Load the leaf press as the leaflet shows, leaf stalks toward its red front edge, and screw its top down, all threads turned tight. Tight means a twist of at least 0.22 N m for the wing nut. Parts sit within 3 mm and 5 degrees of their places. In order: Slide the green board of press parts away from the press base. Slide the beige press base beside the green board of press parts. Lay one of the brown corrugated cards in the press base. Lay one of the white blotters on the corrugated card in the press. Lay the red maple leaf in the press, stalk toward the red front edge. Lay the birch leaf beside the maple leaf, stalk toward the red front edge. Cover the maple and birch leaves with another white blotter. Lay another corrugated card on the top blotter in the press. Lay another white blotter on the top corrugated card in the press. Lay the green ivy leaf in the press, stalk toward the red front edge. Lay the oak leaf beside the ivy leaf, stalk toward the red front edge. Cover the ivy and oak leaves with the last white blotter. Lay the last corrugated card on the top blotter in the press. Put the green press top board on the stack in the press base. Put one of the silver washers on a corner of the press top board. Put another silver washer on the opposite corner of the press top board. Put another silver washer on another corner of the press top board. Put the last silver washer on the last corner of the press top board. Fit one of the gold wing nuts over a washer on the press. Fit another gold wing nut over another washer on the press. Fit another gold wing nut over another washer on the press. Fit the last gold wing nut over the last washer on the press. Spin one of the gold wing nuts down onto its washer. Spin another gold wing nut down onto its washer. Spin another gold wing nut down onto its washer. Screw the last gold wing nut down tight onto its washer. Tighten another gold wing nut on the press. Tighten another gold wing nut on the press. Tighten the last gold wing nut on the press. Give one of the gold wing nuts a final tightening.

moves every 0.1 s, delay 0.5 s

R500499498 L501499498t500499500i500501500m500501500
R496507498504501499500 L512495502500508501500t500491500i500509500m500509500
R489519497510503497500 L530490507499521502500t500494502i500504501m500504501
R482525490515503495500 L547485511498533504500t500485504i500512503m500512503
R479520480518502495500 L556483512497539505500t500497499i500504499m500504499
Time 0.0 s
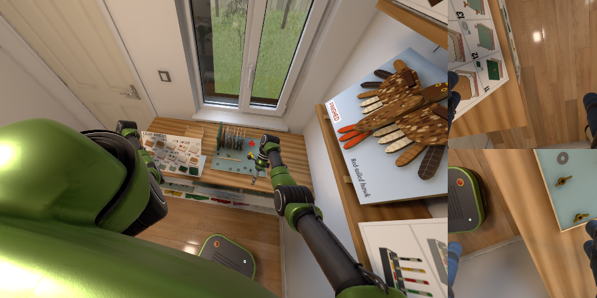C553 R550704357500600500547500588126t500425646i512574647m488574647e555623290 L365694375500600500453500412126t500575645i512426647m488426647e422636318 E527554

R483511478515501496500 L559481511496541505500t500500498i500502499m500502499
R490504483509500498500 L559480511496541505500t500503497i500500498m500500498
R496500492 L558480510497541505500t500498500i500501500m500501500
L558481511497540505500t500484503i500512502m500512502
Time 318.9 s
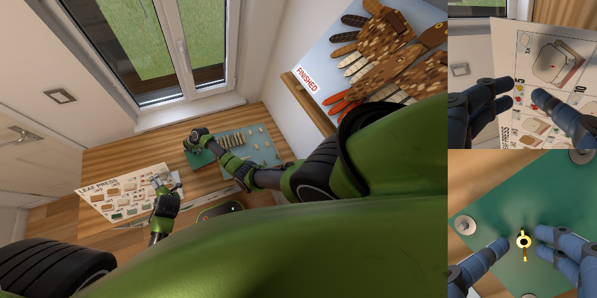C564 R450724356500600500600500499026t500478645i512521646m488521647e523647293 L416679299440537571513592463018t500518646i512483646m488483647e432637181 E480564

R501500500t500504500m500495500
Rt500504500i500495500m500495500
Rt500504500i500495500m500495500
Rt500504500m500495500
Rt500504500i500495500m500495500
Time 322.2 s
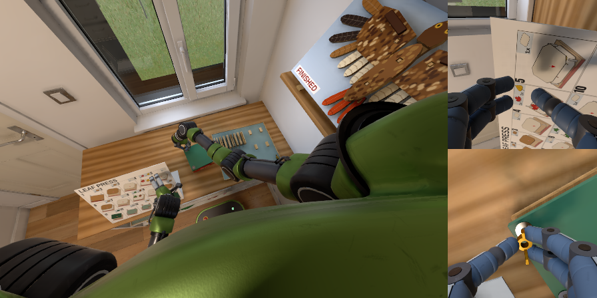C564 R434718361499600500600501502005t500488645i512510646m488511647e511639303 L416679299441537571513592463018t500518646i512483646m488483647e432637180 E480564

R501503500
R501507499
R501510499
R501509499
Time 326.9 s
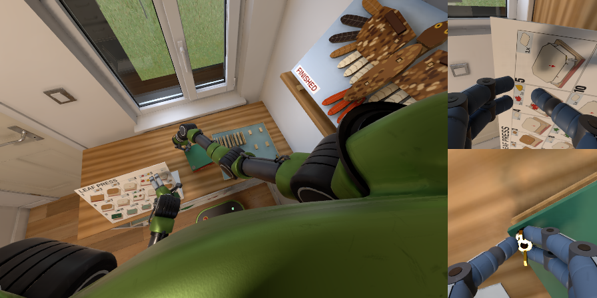C564 R433723361500600500600500503005t500488645i512509646m488510646e509638305 L416679299441537571513592463018t500518646i512483646m488483647e432637181 E480564

R503497500500500507500
R504498500500500507500
R503498499500500505500
hold
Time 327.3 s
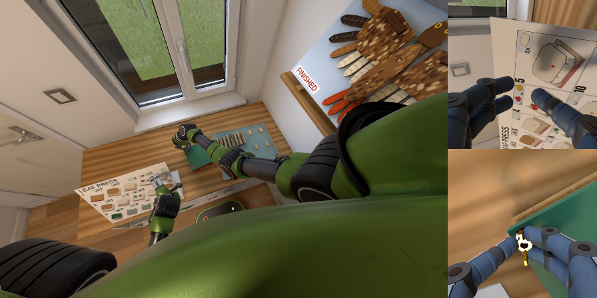C564 R433722361499600500600501503005t500488645i512509646m488511646e509638304 L416679299441537571513592463018t500518646i512483646m488483647e432637181 E480564

hold
hold
hold
R501500500
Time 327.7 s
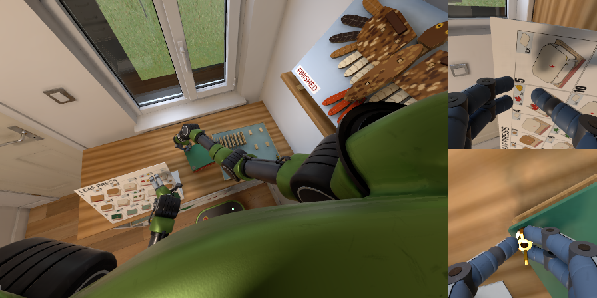C564 R434722361492600500600508503005t500488645i512510646m488511646e513640303 L416679299441537571513592463018t500518646i512483646m488483647e432637180 E480564

R501502500
R501503499
R501503499
R501503499
R501503499
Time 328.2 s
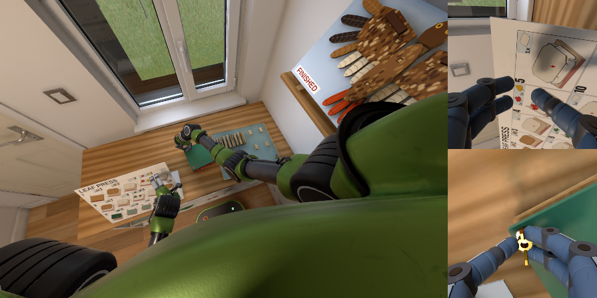C564 R434722361491600500600509503005t500488645i512510646m488511646e513640302 L416679299441537571513592463018t500518646i512483646m488483647e432637180 E480564

R501503499t500510495m500493498
R501503499
hold
hold
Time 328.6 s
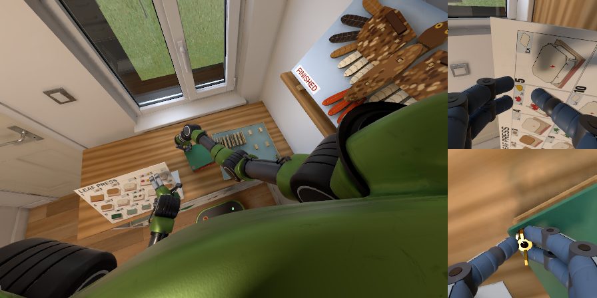C564 R434723361491600500600509503005t500488645i512510646m488511646e513640303 L416679299440537571513592463018t500518646i512483646m488483647e432637180 E480564

R501501499
R502500499
hold
R502500499
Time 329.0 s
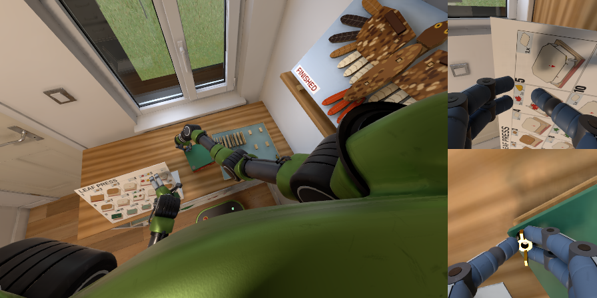C564 R434723362491600500600509503005t500488644i512510646m488511646e512640303 L416679299440537571513592463018t500518646i512483646m488483647e432637181 E480564

R502499498
hold
R501499498
R500499498
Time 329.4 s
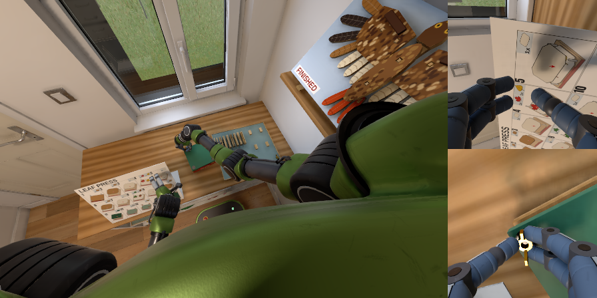C564 R434723361491600500600509503005t500488644i512510646m488511646e512640303 L416679299441537571513592463018t500518646i512483646m488483647e432637181 E480564

R500500498
R500501498
R501502498
hold
R500503498
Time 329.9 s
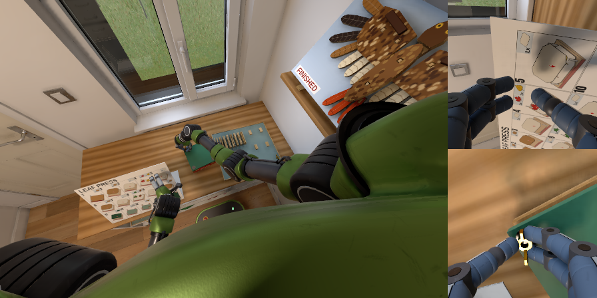C564 R434723361491600500600509503005t500488644i512510646m488511646e513640302 L416679299440537571513592463018t500518646i512483646m488483647e432637180 E480564

R500503499
hold
hold
R501503499
R501502499
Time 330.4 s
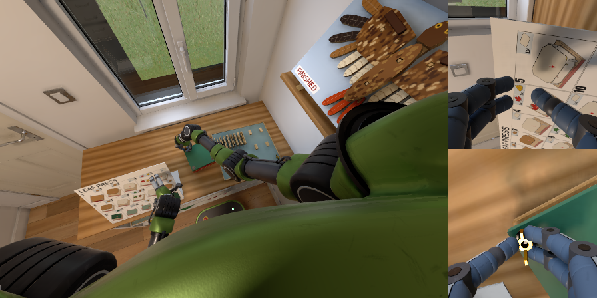C564 R434723361491600500600509503005t500488644i512510646m488511646e512640303 L416679299440537571513592463018t500518646i512483646m488483647e432637180 E480564

hold
hold
hold
R502501499500500499500t500509497i500492497m500491497
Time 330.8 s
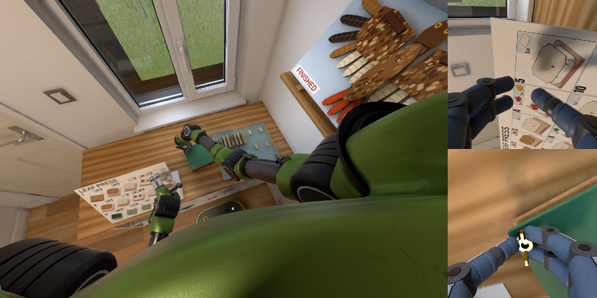C564 R434723362491600500600509503005t500488644i512510646m488511646e512639304 L416679299440537571513592463018t500518646i512483646m488483647e432637181 E480564

hold
R501502499
hold
R500501498
R499500499
R499500500
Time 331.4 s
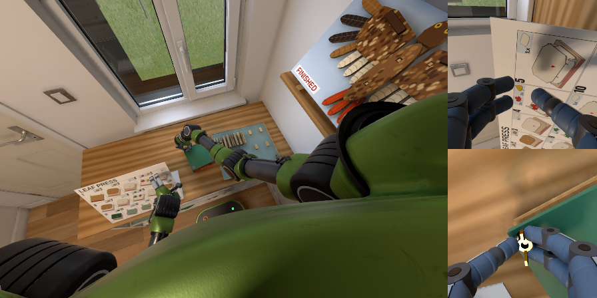C564 R434723362492600500600508503005t500488645i512509646m488510646e512640303 L416679299440537571513592463018t500518646i512483646m488483647e432637181 E480564

R500499500
R500498500
R501499499
R501500499
R501501499
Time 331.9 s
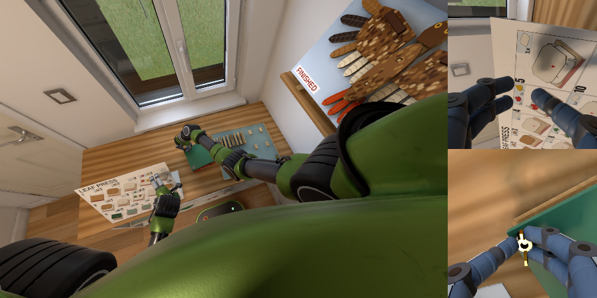C564 R434723361493600500600507503005t500488645i512509646m488511646e511639304 L416679299440537571513592463018t500518646i512483646m488483647e432637181 E480564

R501502499
hold
R500502500
R500501501
R502500501
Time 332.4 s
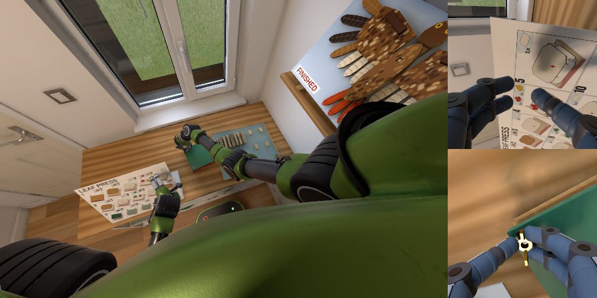C564 R434723361492600500600508503005t500488645i512510646m488511647e512640303 L416679299440537571513592463018t500518646i512483646m488483647e432637181 E480564

R502500500
R501500499
R501501499
R501502499
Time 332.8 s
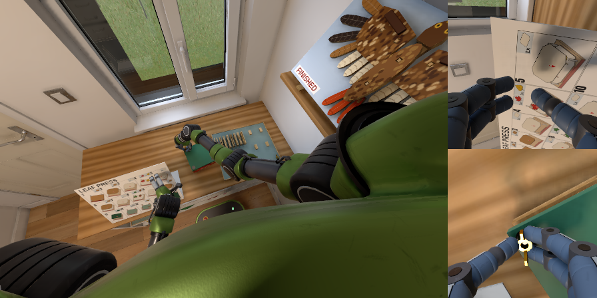C564 R434723362492600500600508503005t500488645i512509646m488511646e511639304 L416679299440537571513592463018t500518646i512483646m488483647e432637181 E480564

hold
hold
R502501499
R503500499
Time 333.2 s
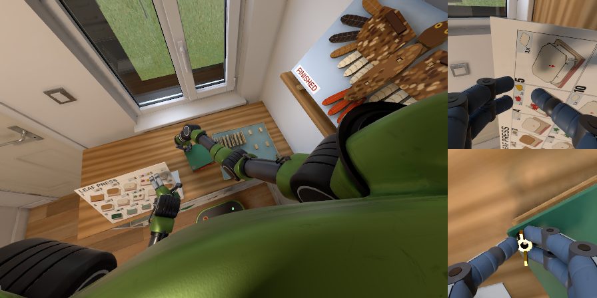C564 R434723361492600500600508503005t500488645i512509646m488511646e512639303 L416679299441537571513592463018t500518646i512483646m488483647e432637181 E480564

hold
R503499499
R503499498
R503501497
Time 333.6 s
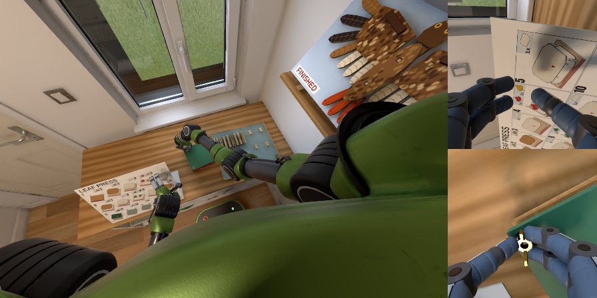C564 R434723362492600500600508503005t500488645i512509646m488510646e512639304 L416679299440537571513592463018t500518646i512483646m488483647e432637181 E480564

R502502499
R502503500
R502503500
hold
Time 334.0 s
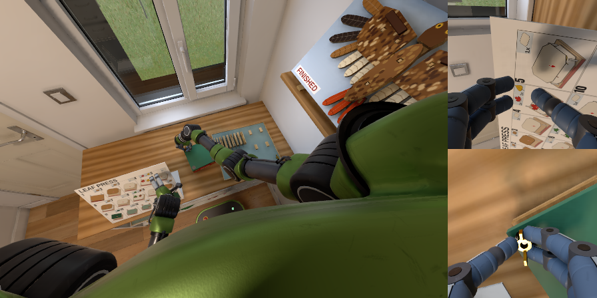C564 R434723361492600500600508503005t500487645i512509646m488510646e513640303 L416679299441537571513592463018t500518646i512483646m488483647e432637180 E480564

R502504500
R502503500
Ri500494498m500493497
R501502499
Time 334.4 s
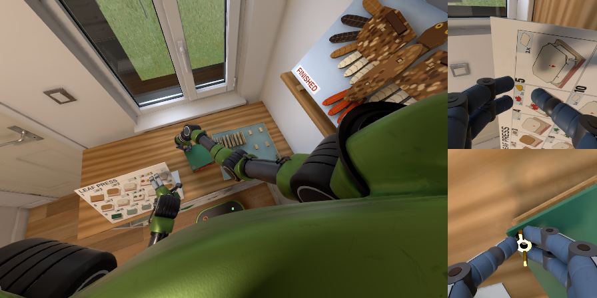C564 R434723362492600500600508503005t500487645i512509646m488510646e512640303 L416679299440537571513592463018t500518646i512483646m488483647e432637181 E480564

hold
R501502499499501500500
hold
R502501499
R502501499500500500500
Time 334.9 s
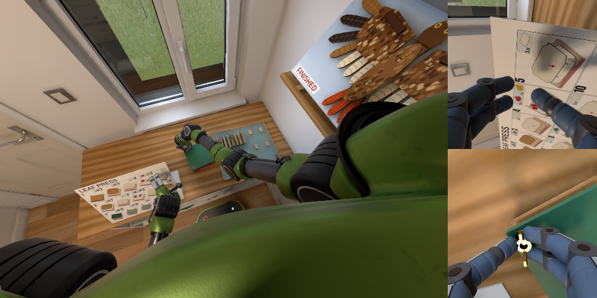C564 R434723362492600500600508503005t500487645i512509646m488510646e512639304 L416679299440537571513592463018t500518646i512483646m488483647e432637181 E480564

hold
R502502499
R502502498
R502500496
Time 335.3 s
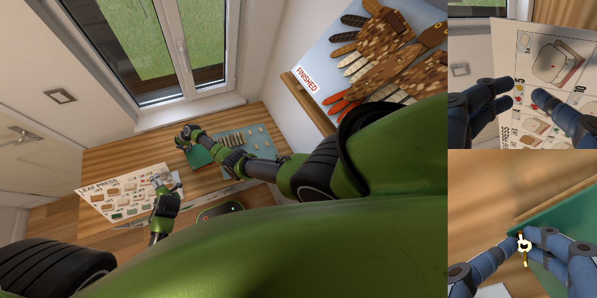C564 R434723362492600499600508502005t500487645i512509646m488510646e512639304 L416679299440537571513592463018t500518646i512483646m488483647e432637181 E480564

hold
R501500497
R500499497
R501500497
R501501497
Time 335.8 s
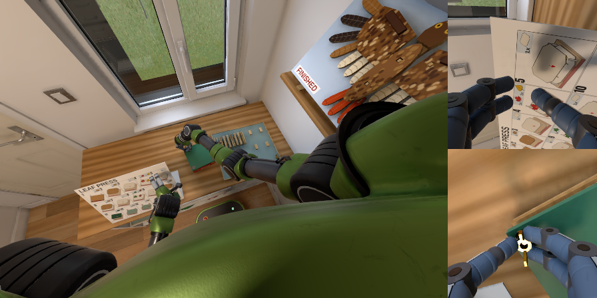C564 R434723361492600499600508502005t500487645i512509646m488510646e512640303 L416679299441537571513592463018t500518646i512483646m488483647e432637181 E480564

R501502498
hold
R501503499
R501502498
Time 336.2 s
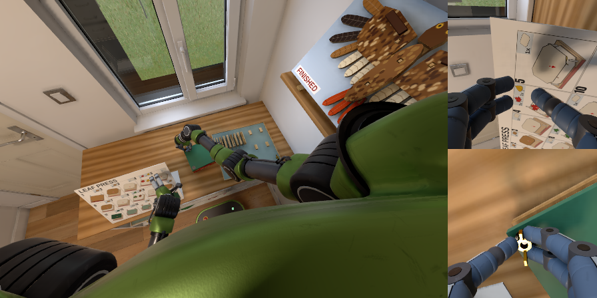C564 R434723361492600499600508502005t500487645i512509646m488510646e512640303 L416679298440537571513592463018t500518646i512483646m488483647e432637180 E480564

R500501497
R498500497
hold
R499499498
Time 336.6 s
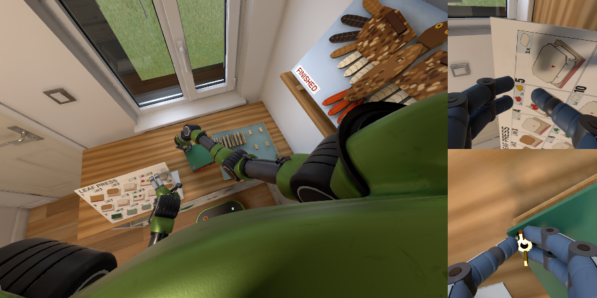C564 R434723361492600499600508502005t500488645i512509646m488510646e512640303 L416679299440537571513592463018t500518646i512483646m488483647e432637180 E480564

hold
R500500498
R500501498
R501502499
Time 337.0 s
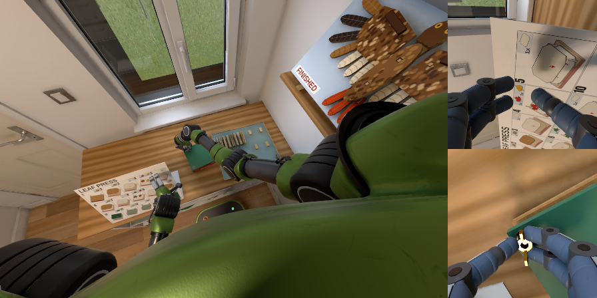C564 R434723361492600499600508502005t500488645i512510646m488511646e512639303 L416679299440537571513592463018t500518646i512483646m488483647e432637180 E480564

hold
R500502499
R499501499
R498500500
R500500500
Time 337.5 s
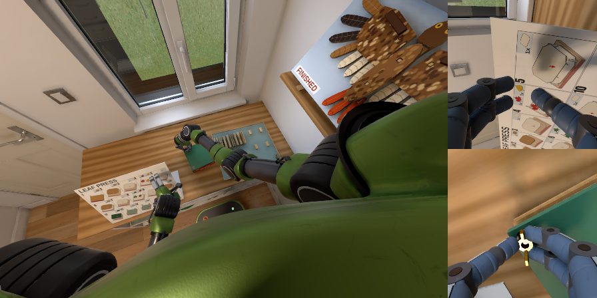C564 R434723361492600499600508502005t500488645i512510646m488511646e512639303 L416679299440537571513592463018t500518646i512483646m488483647e432637180 E480564

R501501500
hold
hold
R501501499
hold
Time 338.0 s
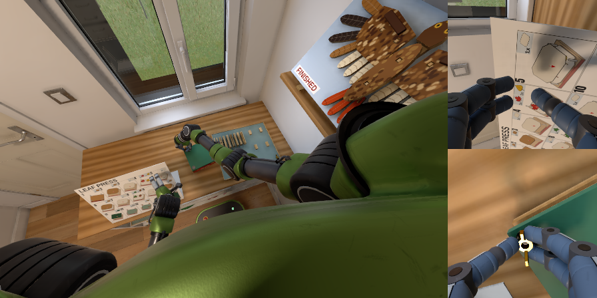C564 R433723361493600499600508502005t500488645i512510646m488511646e511639304 L416679299440537571513592463018t500518646i512483646m488483647e431637181 E480564

R501500501
R500499502
hold
R501498503
